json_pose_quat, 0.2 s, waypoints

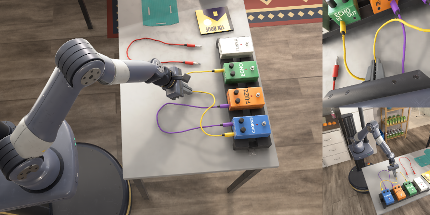R 626 210 22, 60 -7 -79, -13 -99 -1, 3. Base. Camera 447 -308 1162, 5 38 -92, 98 -18 -2
{"arm": {"position": [0.626, 0.210, 0.022], "rotation": [0.015, 0.945, -0.062, 0.320], "gripper": 0.003}, "base": [0.000, 0.000, 0.000]}

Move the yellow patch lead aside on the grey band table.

{"arm": {"position": [0.609, 0.211, 0.019], "rotation": [0.015, 0.946, -0.062, 0.318], "gripper": 0.000}}
